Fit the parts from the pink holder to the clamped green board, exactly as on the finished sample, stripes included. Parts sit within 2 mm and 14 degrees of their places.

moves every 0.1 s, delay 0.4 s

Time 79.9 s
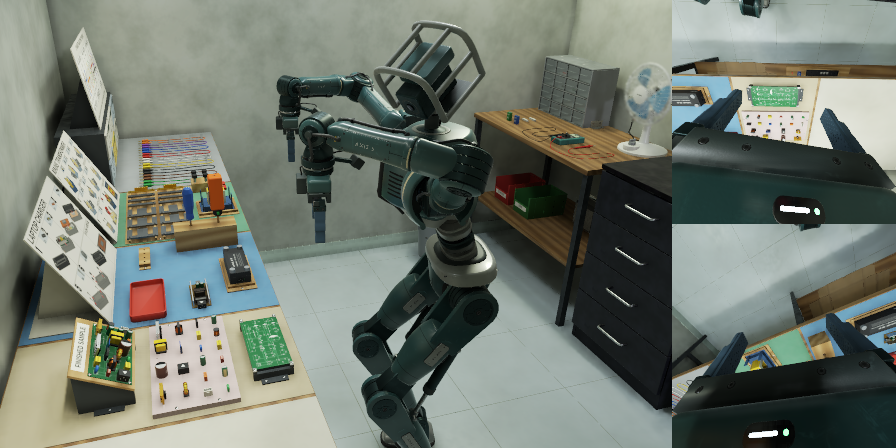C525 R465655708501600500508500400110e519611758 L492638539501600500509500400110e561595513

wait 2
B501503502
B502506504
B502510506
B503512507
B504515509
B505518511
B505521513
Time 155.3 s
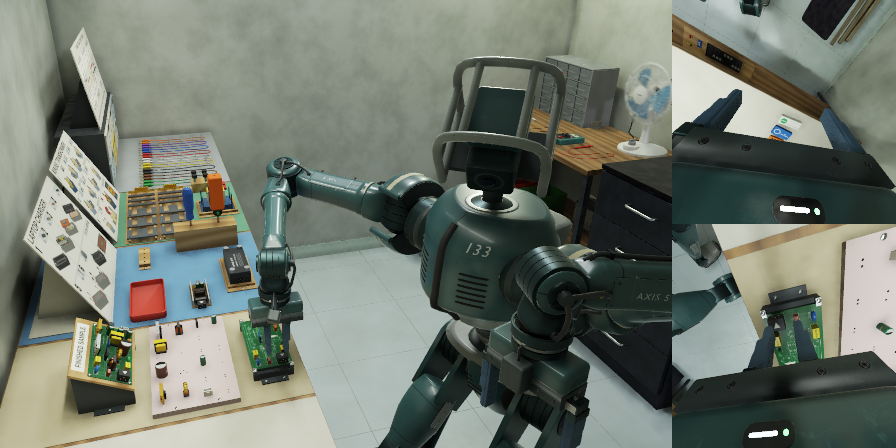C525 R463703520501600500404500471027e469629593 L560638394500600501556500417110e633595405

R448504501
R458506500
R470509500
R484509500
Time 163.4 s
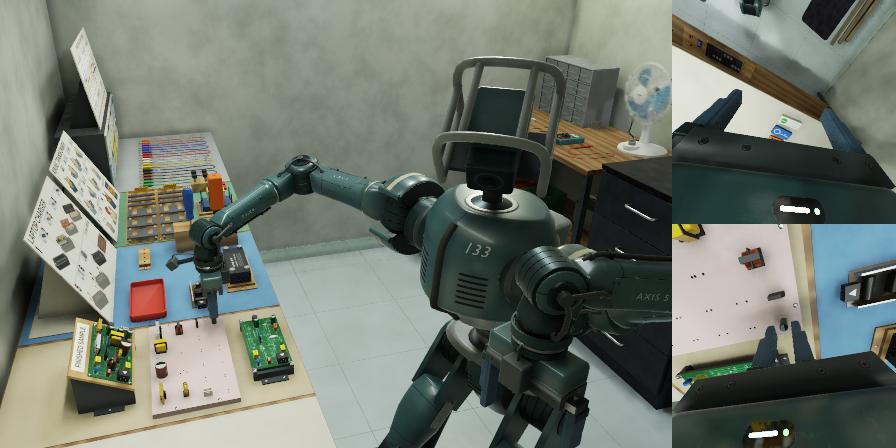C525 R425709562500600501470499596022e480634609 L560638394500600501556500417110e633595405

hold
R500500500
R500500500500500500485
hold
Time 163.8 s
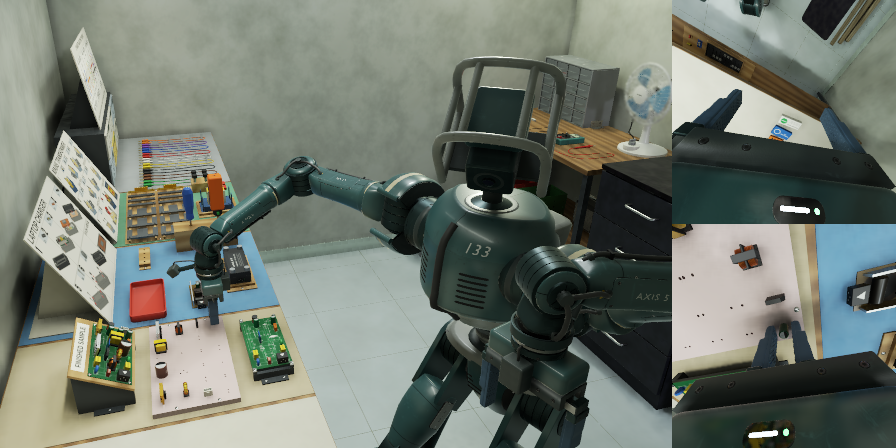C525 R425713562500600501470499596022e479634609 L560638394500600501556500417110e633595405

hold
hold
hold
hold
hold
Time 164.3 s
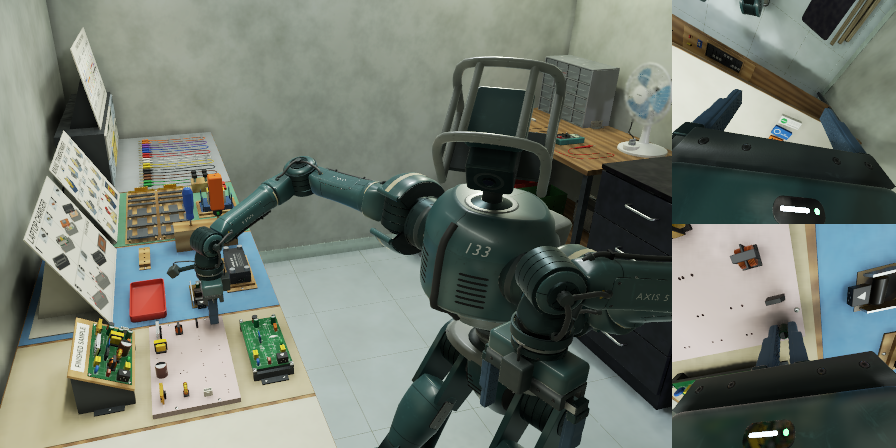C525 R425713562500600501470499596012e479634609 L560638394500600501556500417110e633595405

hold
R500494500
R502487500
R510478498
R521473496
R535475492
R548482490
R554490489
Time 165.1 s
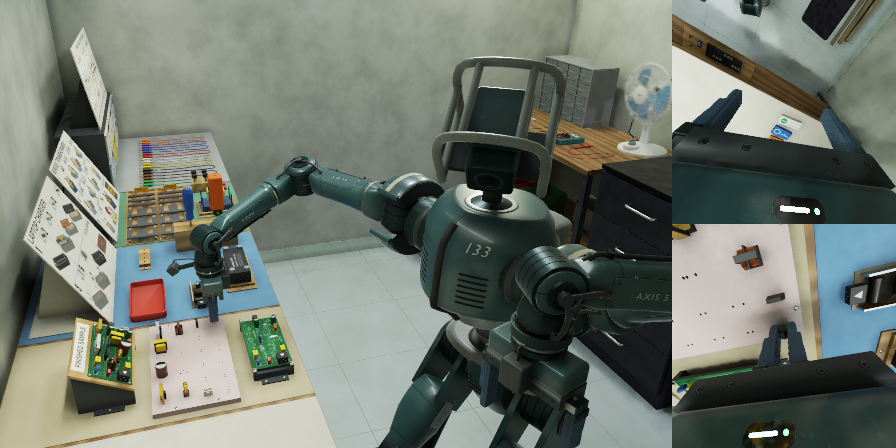C525 R426710562500600501470499596012e481634610 L560638394500600501556500417110e633595405

R553496490
R542505491
R530512493499500499500
R516514496
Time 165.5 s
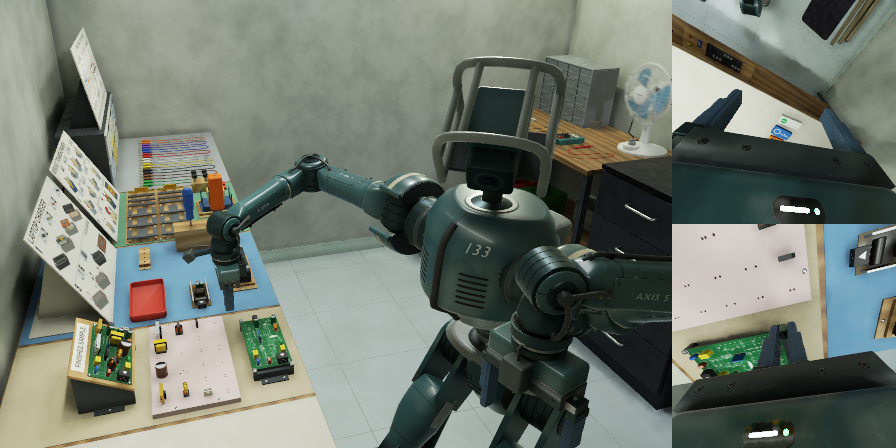C525 R442700558499600501470499596012e488635618 L560639394500600501556500417110e633595405

R506511499
R501508500
R499506500
R499503500
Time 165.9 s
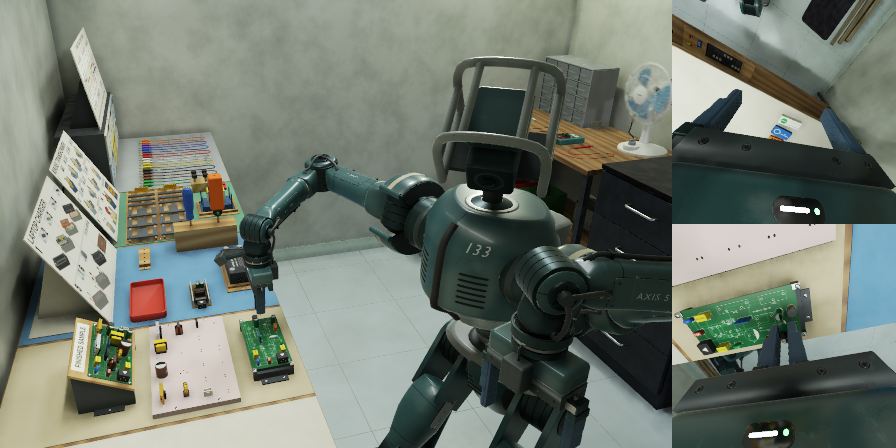C525 R457703554499600500470500596012e492637621 L560639394500600501556500417110e633595405

R500502500
hold
hold
hold
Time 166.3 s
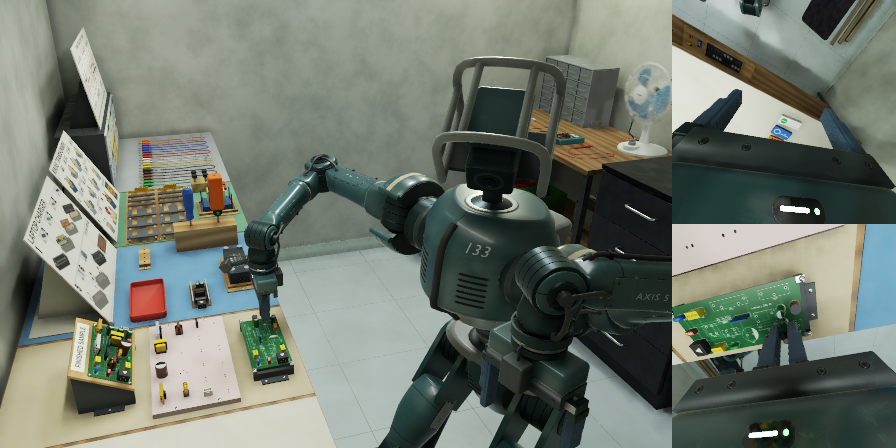C525 R458706554500600500470500596012e492637620 L560638394500600501556500417110e633595405

R500504500
R500507500
R500508500
R500506500
R500503500
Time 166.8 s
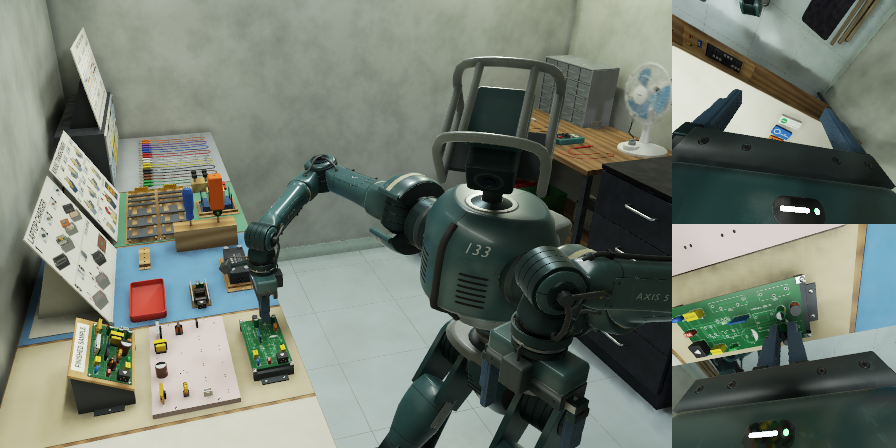C525 R458706554500600500470500596012e492637620 L560638394500600501556500417110e633595405

R500501500
hold
hold
R500501500
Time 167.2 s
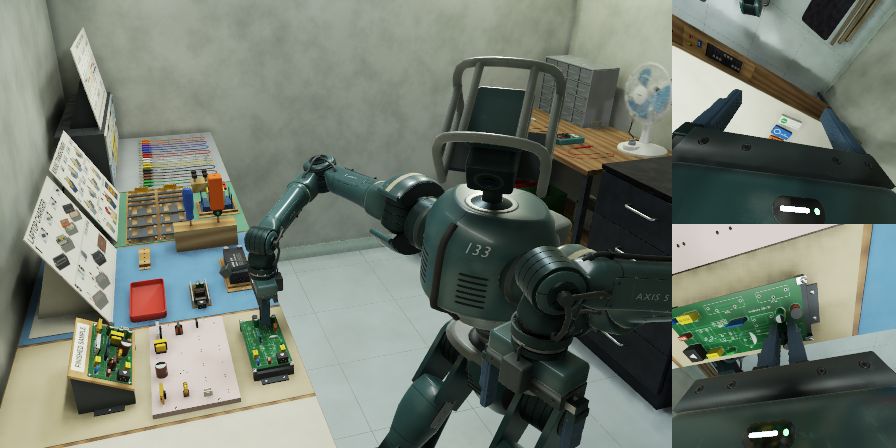C525 R458709554500600500470500596012e491637620 L560638394500600501556500417110e633595405

R500502500500500500510
R500502500500500500505
R500500500
R500496500
R500491500
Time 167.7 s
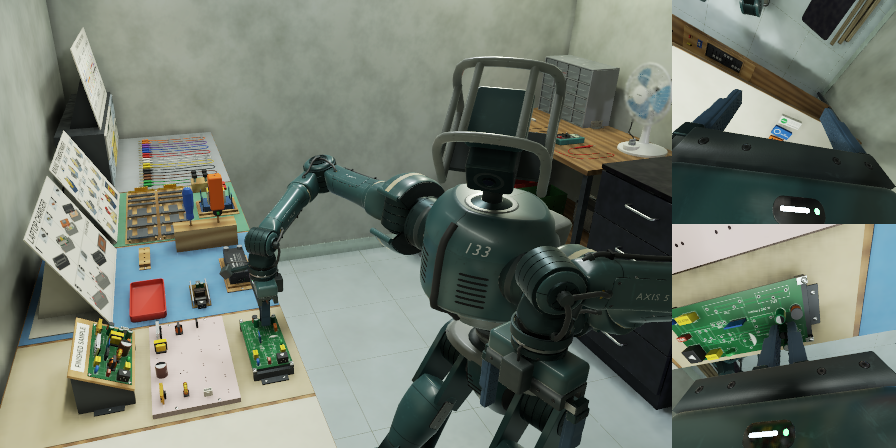C525 R458710554500600500470500596017e491637620 L560638394500600501556500417110e633595405

R500488500
R499486499500499500500
R497487492500493500500
R493490481500486500500
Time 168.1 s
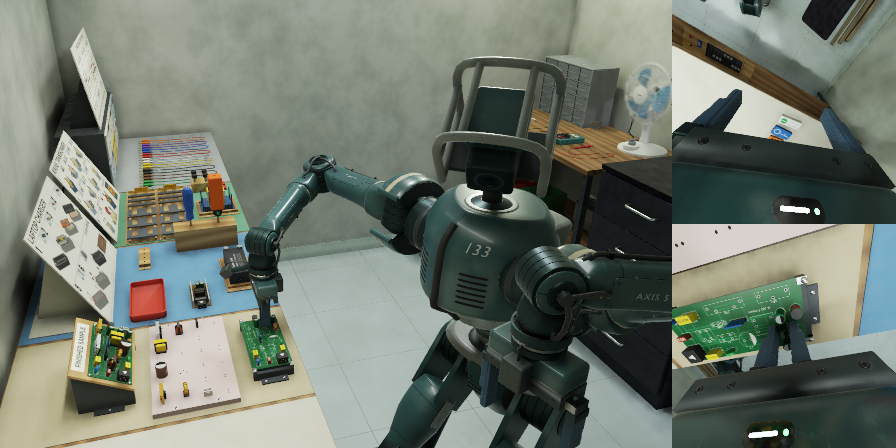C525 R458708554500600500470500596017e491637620 L560638394500600501556500417110e633595405

R488493469501477500500e472489474
R484495460501469500511e466485464
R482498454500464500500e465485459
R481500452500463500500e468486456
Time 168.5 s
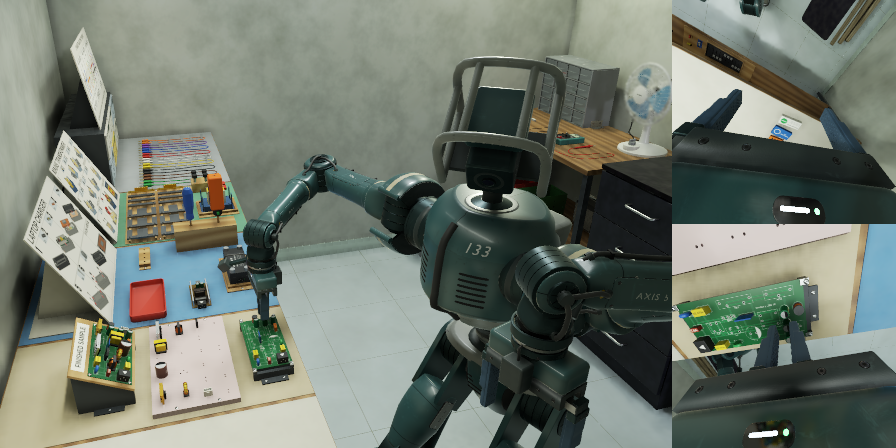C525 R457703551500600500461500592017e489636618 L560638394500600501556500417110e633595405

R481501451500462500500
R481501451499462500500
R481503451499462500500
R481505452500463500500
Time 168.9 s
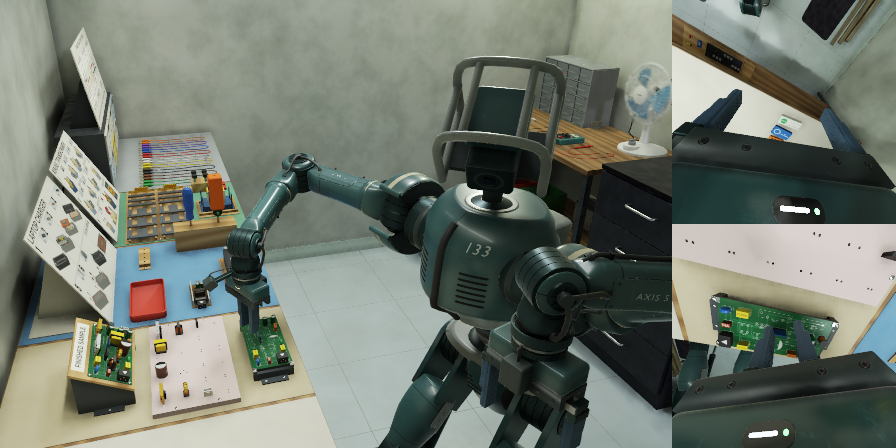C525 R449702533500600500423500564028e474630602 L560639394500600501556500417110e633595405

R482507453500464500500
R483509456500466500500
R486511464499472501500
R489513474499479501500
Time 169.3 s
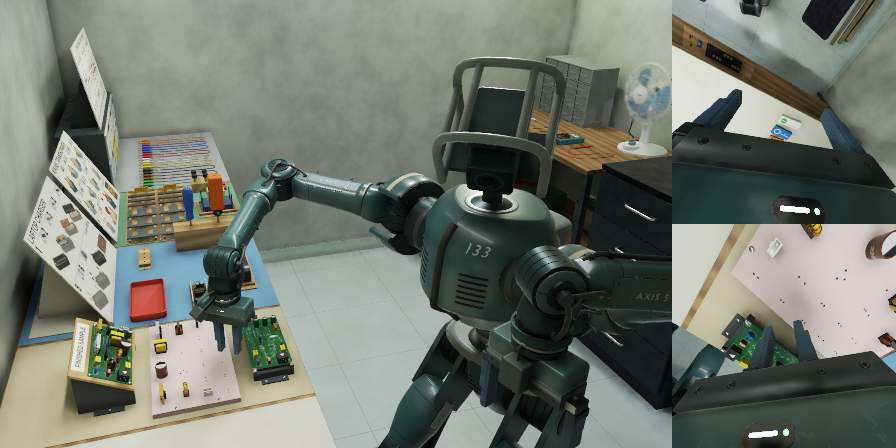C525 R440704510501600500400501508028e465628581 L560638394500600501556500417110e633595405

R494511487499489500500
R498508496
R500505500500500501500
hold
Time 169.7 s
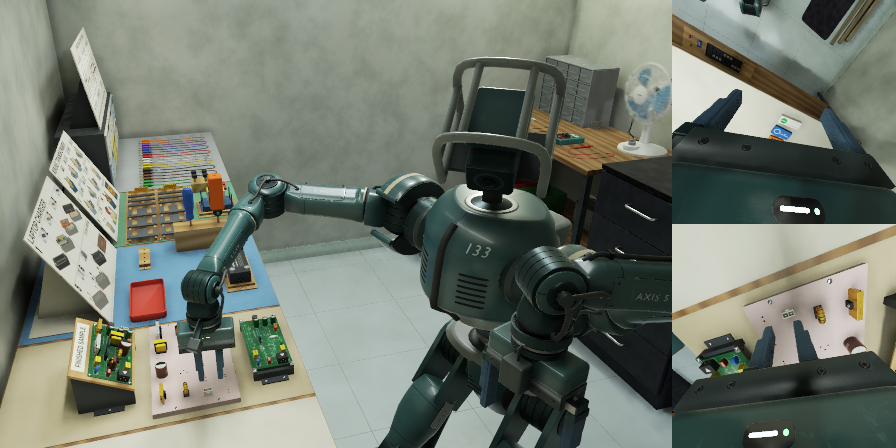C525 R434708497501600500404501471028e461632565 L560638394500600501556500417110e633595405

hold
R499500501
hold
hold
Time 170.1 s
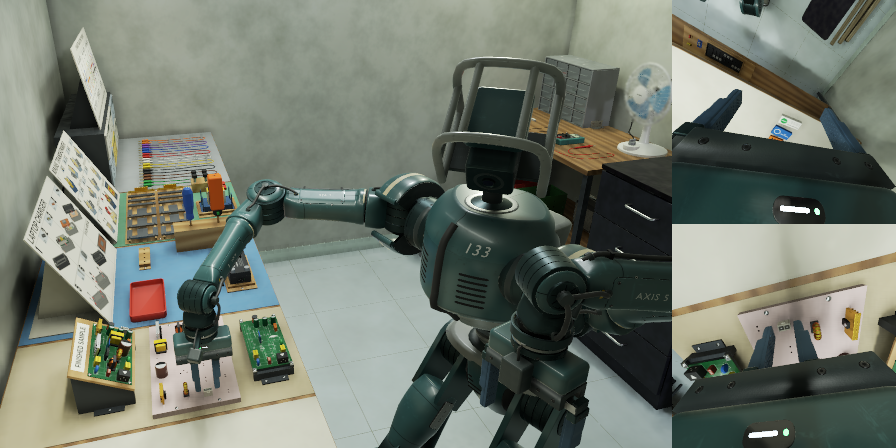C525 R434710496500600500404500470028e461633563 L560638394500600501556500417110e633595405

hold
R500505500
R500509500
R500510500
R500506500
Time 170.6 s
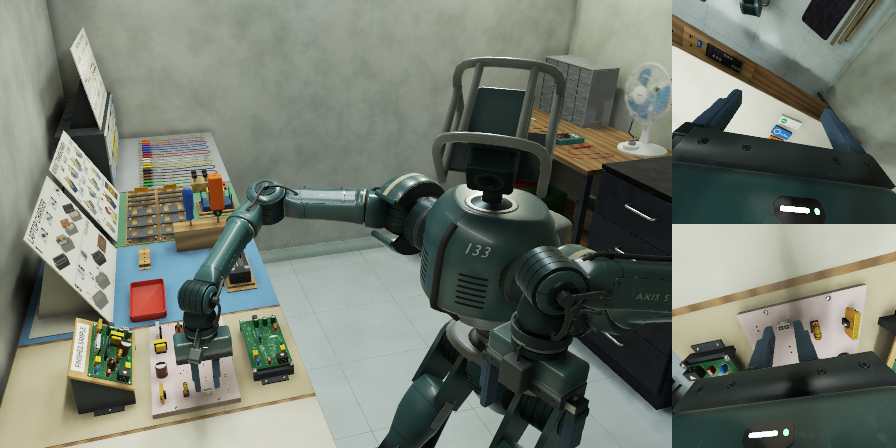C525 R434710497500600500404500471028e461633563 L560638394500600501556500417110e633595405

R500503500
hold
hold
R500500500500500500482
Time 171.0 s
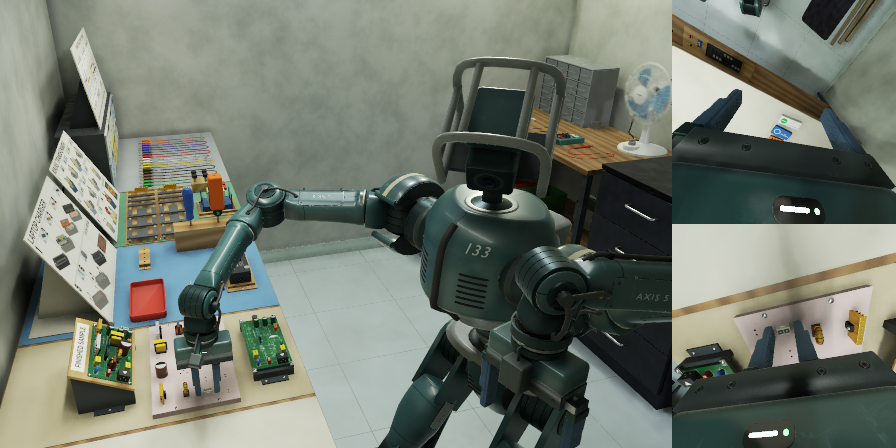C525 R434714497500600500404500471028e461635563 L560638394500600501556500417110e633595405

hold
hold
hold
hold
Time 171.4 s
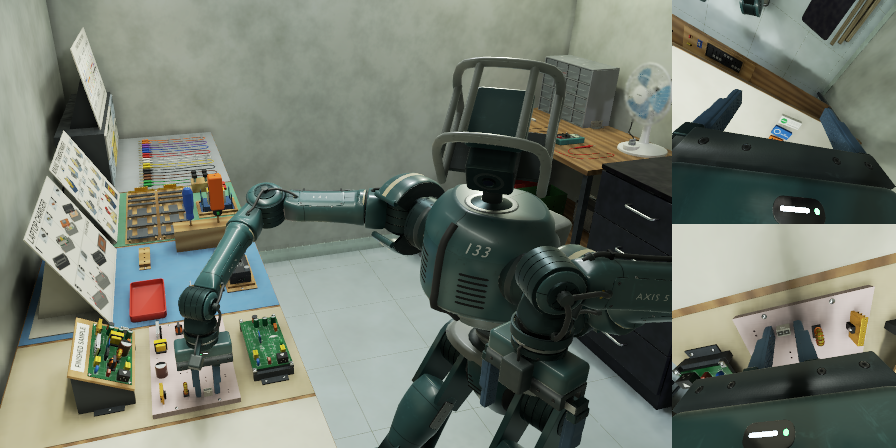C525 R434714497500600500404500471019e461635563 L560638394500600501556500417110e633595405

hold
R500494500
R500488501500501500500
R502484506500509500500e501490509
R505484514500519500500e502488517
R508486522500531500500e503489524
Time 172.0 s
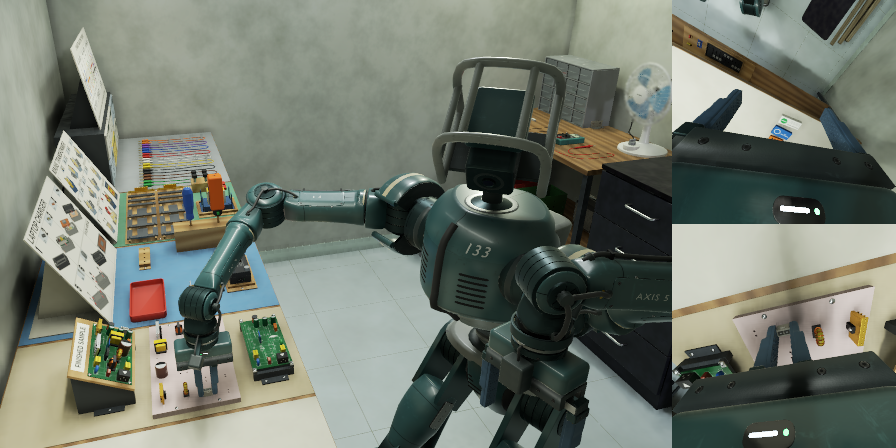C525 R434712497500600500404500471017e461634563 L560639394500600501556500417110e633595405

R511488529500540499500e505489530
R513490533500546499500e507493535
R513491534500549500500e509495536
R513493535500550500500e511498537
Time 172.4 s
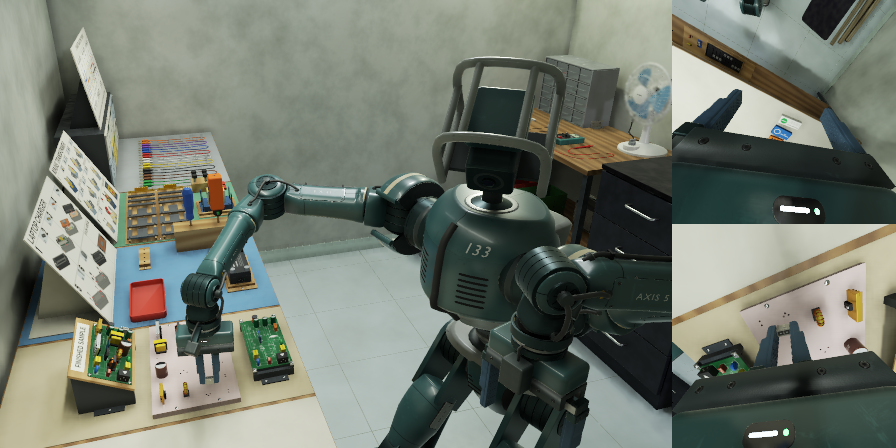C525 R436707502500600500400500496017e462630569 L560639394500600501556500417110e633595405

R513494535500550500500e513499537
R513495535500550499500e514500534
R513496535500550499500
R513497535500550500500
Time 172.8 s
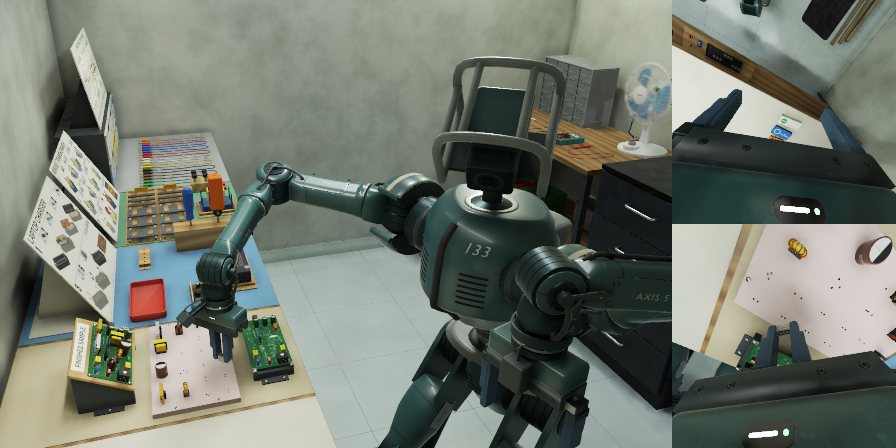C525 R442703516500600500420500560017e466628584 L560638394500600501556500417110e633595405

R513497534501550500500
R513498534501550499500
R513499535500550499500
R514501535500550500500
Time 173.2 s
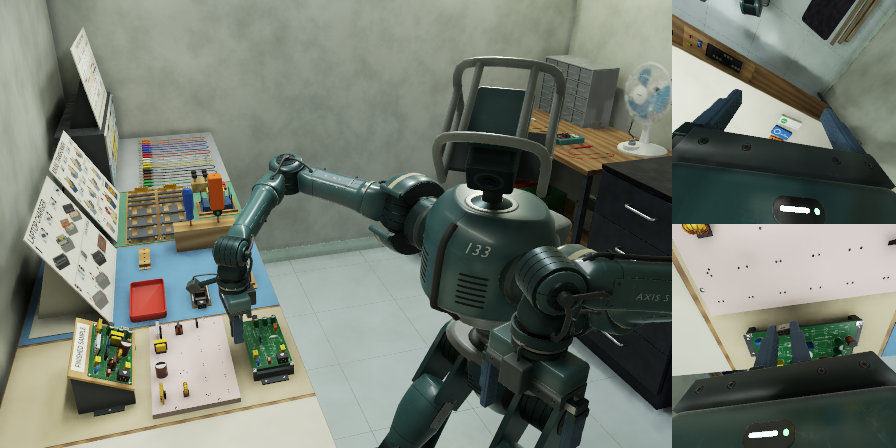C525 R447701530499600500479500598017e473629599 L560639394500600501556500417110e633595405

R514502534500550500500
R513503533500549499500
R512505532500546499500
R510507526501537499500
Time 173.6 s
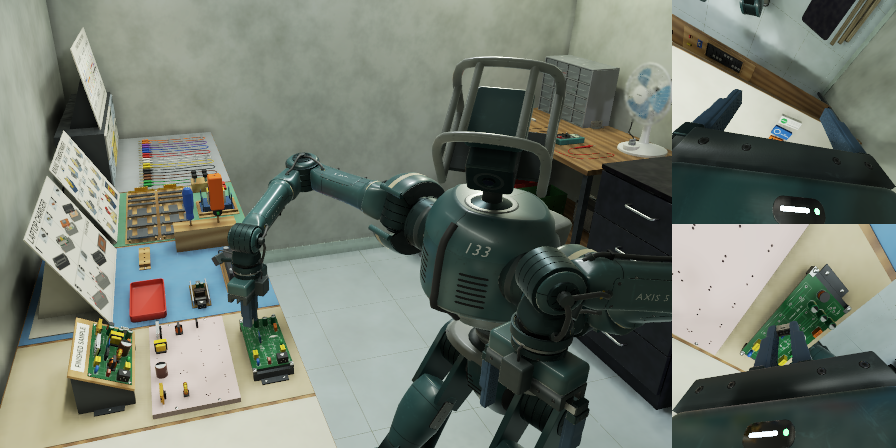C525 R454700546500600500556500583017e483633612 L560638394500600501556500417110e633595405

R507509518501526500500
R503509509500514500500
R501509503
R500507501
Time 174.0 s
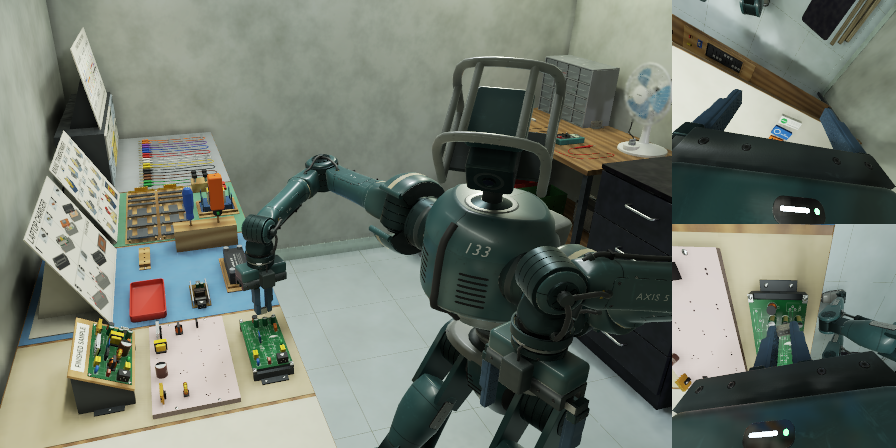C525 R459703558501600501593499537017e494637622 L560638394500600501556500417110e633595405

R500505500
R500503500
R500502499
hold
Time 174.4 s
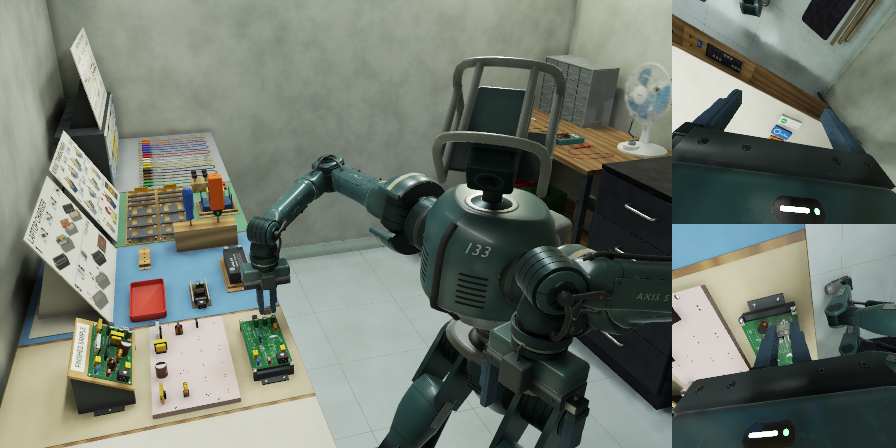C525 R459706560500600500596499529017e496638623 L560638394500600501556500417110e633595405

hold
hold
R500504500
R500507500
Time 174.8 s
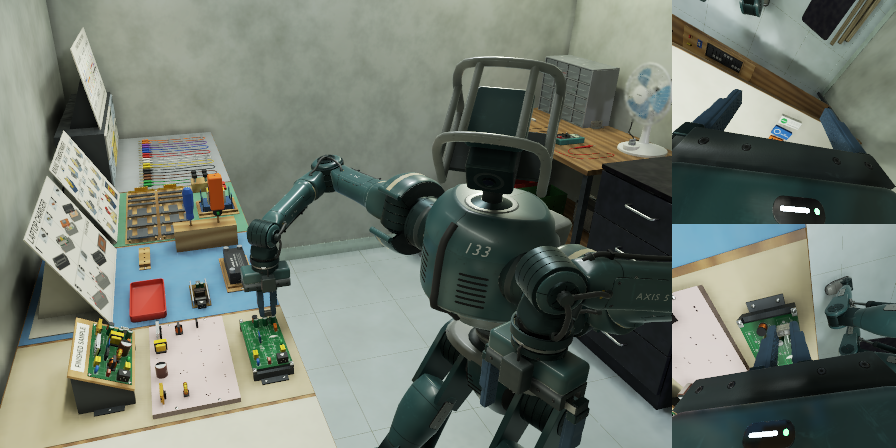C525 R459707559501600500596499530017e496638623 L560638394500600501556500417110e633595405

R500508500
R500506500
hold
R500501500
hold
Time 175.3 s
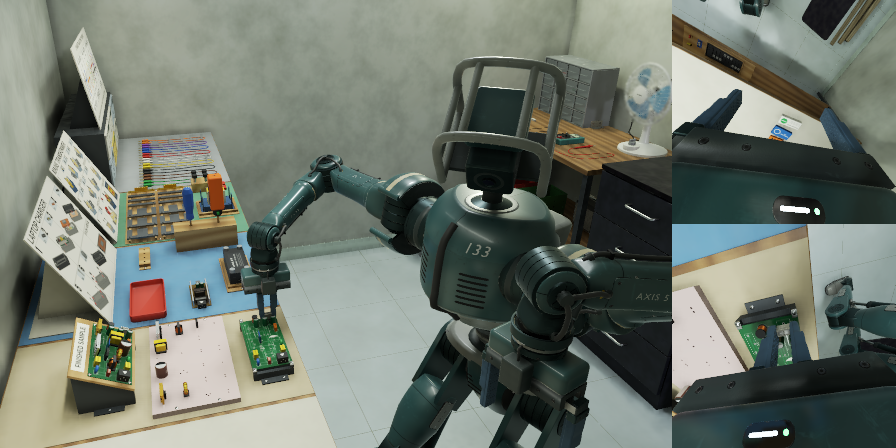C525 R459709559500600500596499530017e495638623 L560638394500600501556500417110e633595405

hold
R500501500
R500502500500500500510
R500502500500500500504
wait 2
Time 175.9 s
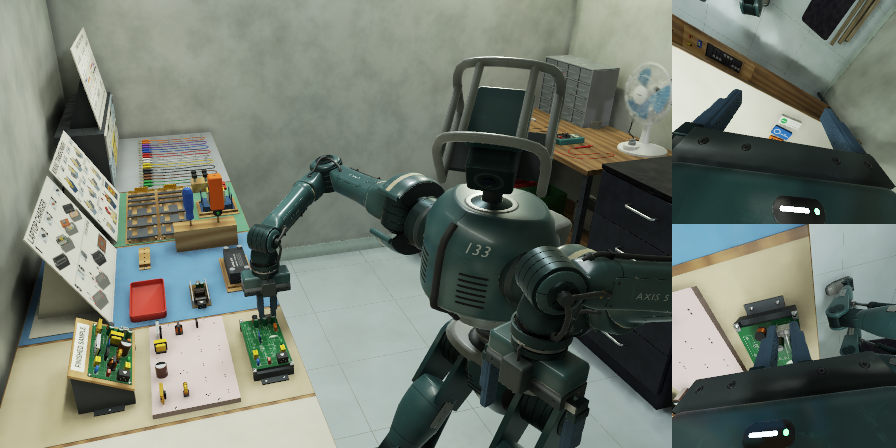C525 R459710559501600500596499530017e495638623 L560638394500600501556500417110e633595405

R500499500
R500491500
R498483500
R490483500
R479488499
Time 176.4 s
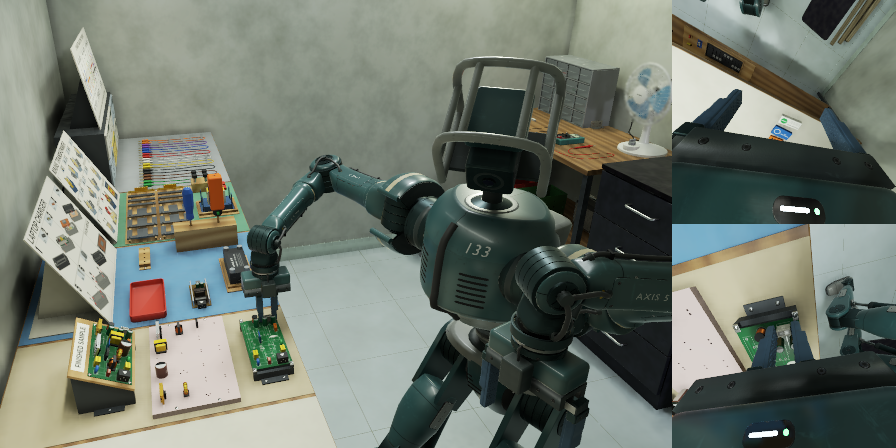C525 R459710559500600500596499530021e495638623 L560638394500600501556500417110e633595405

R464493498
R453496498500500500493
R447499498e473489476 Le500500500
R445500498
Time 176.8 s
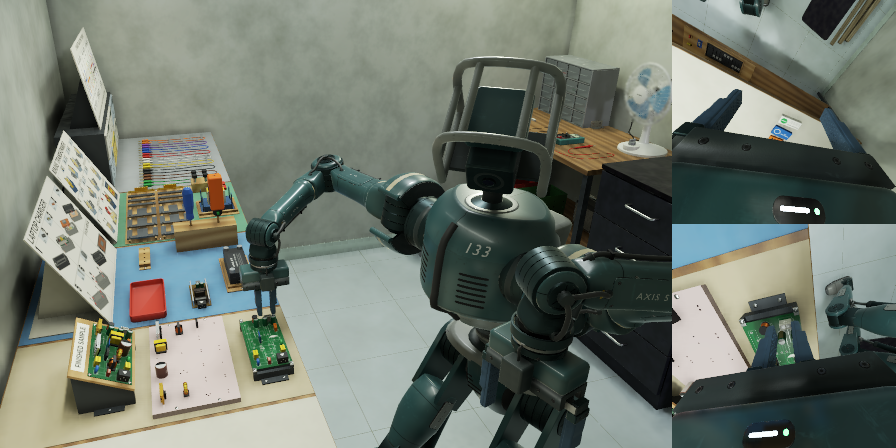C525 R457705559500600500596499530021e494637622 L560638394500600501556500417110e633595405

R445501499
R449506499
R458509498
R470511498
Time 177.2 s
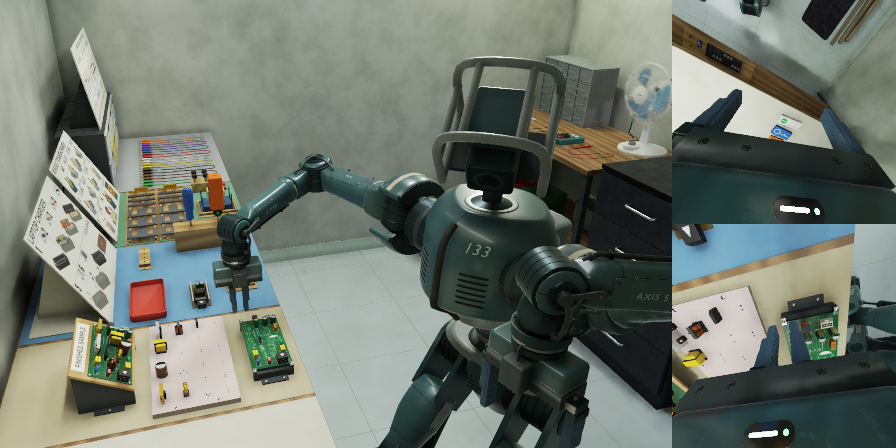C525 R437703559501600500596499530014e483633613 L560638394500600501556500417110e633595405

R485511499
R495508501
R499505501
R500503500
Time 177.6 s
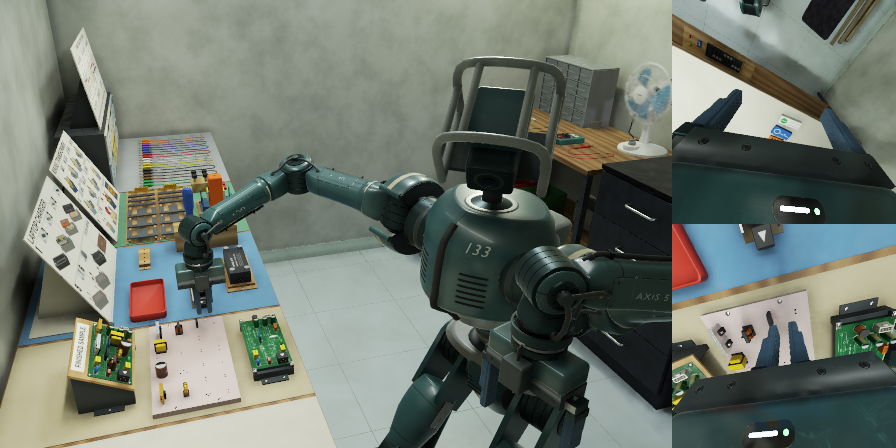C525 R416706558501600500596499530014e474632602 L560639394500600501556500417110e633595405

hold
hold
hold
R501506500
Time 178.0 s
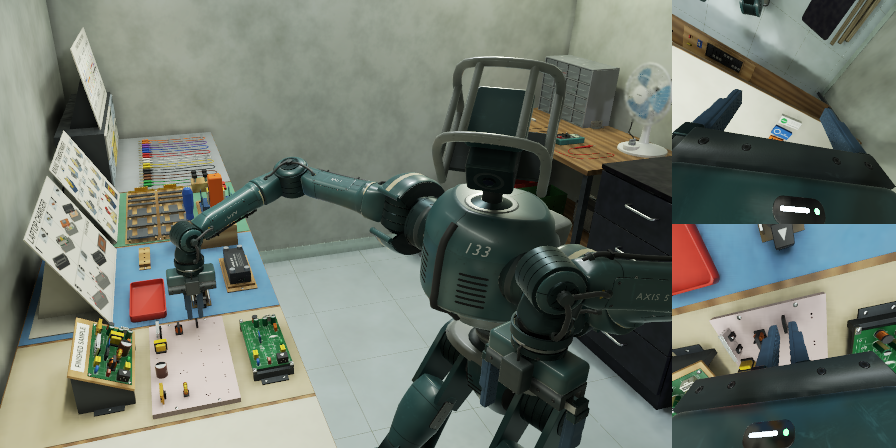C525 R415709559500600500596500530014e473632600 L560638394500600501556500417110e633595405

R501512500
R500513500
R500509500
hold
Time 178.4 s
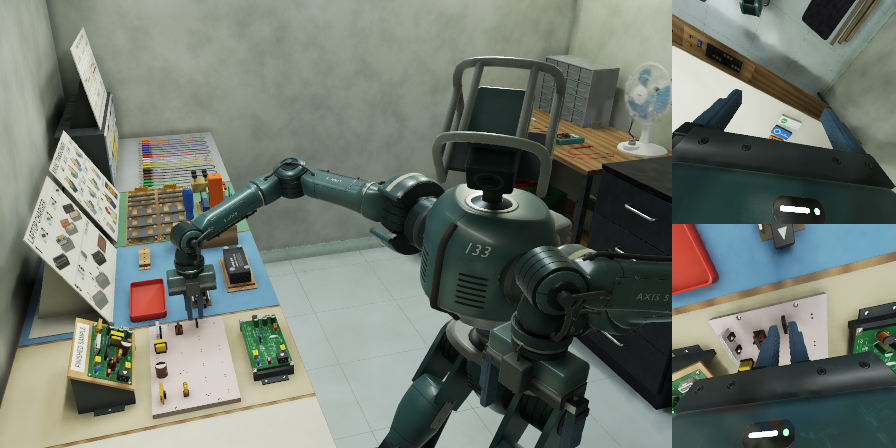C525 R415710558500600500596500530014e473633600 L560638394500600501556500417110e633595405

R500501500
hold
R500500500500500500486
hold
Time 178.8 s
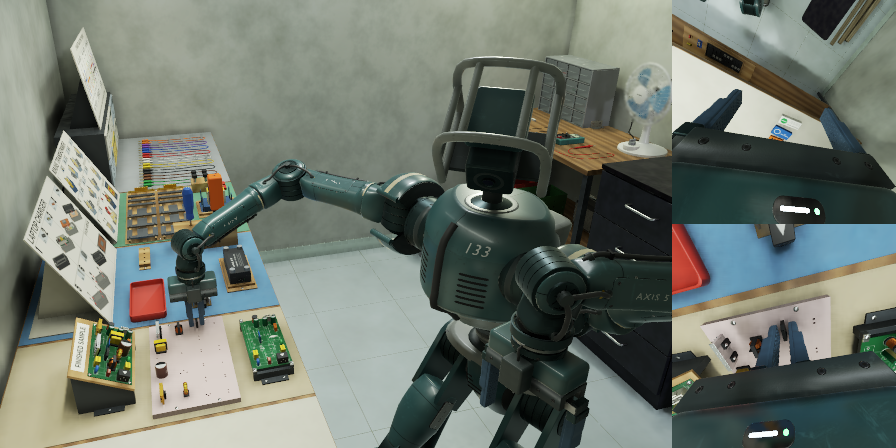C525 R415714558500600501596500530014e473634600 L560638394500600501556500417110e633595405

hold
hold
hold
hold
hold
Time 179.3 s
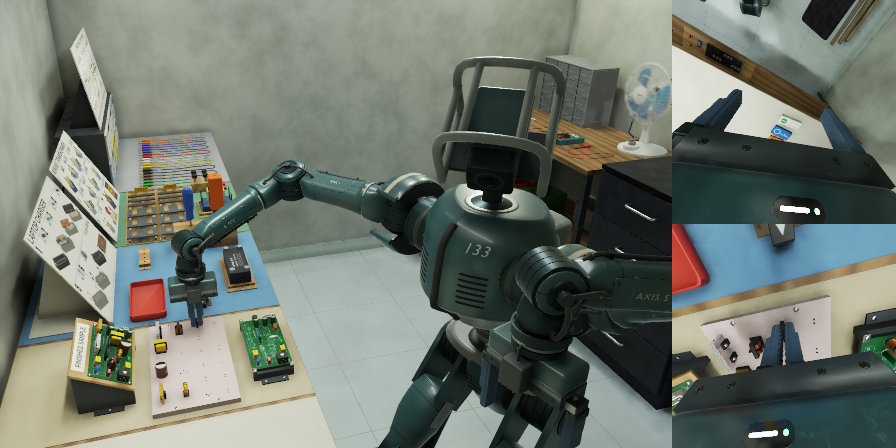C525 R415714558500600501595500530004e473634600 L560638394500600501556500417110e633595405

hold
R500494500
R500488500500499500500
R504485497500491500500
R510485494501481500500
R515486491501469500500e505495507
R519488489500460500500e506494508
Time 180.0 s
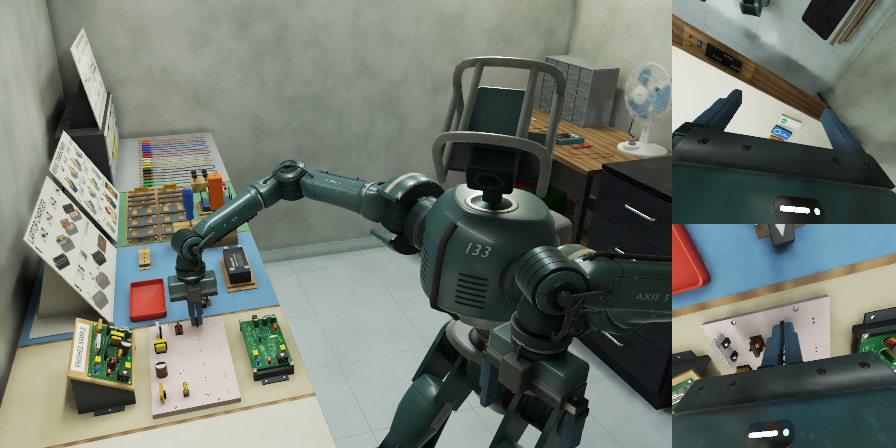C525 R415711559500600500595500530004e473633600 L560638394500600501556500417110e633595405

R522490487500454500500
R524492486500451500500
R524493486500450499500
R524494485500450499500
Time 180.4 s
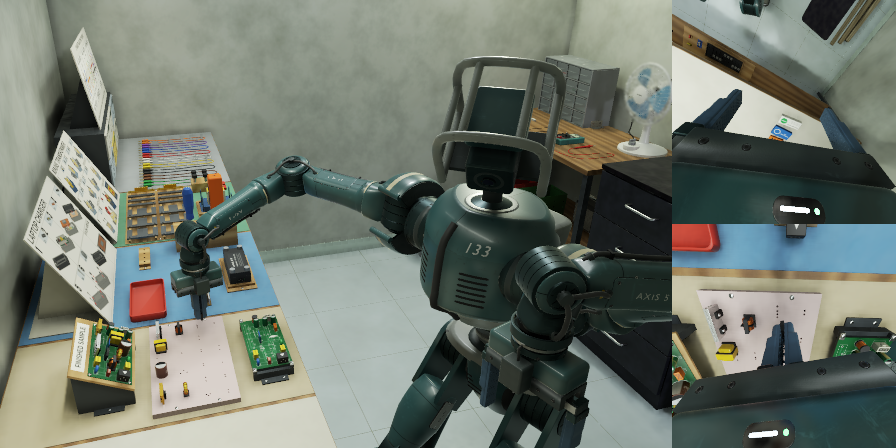C525 R421706555500600501576500565004e475631603 L560638394500600501556500417110e633595405

R524496486500450500500
R524497486500450500500
R524497486500450500500e501496500
R524497485500450499500
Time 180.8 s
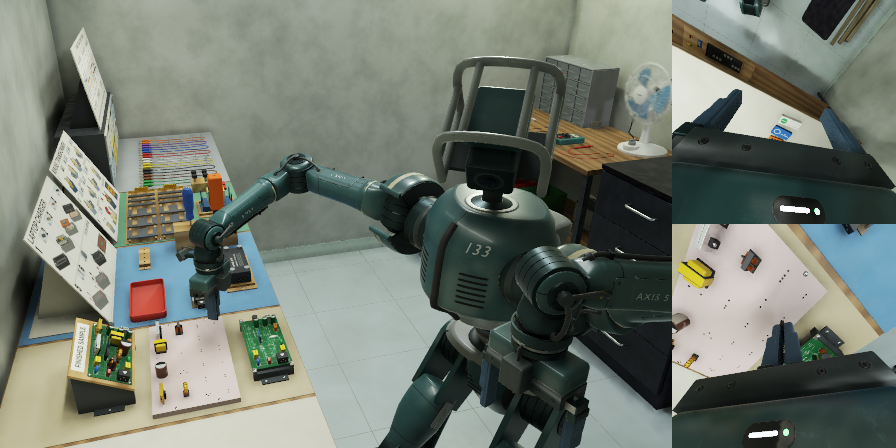C525 R432702548500600501506499600004e477631606 L560638394500600501556500417110e633595405

R523497485500451499500
R524499486500451500500
R524501486500450500500
R524502486500450500500
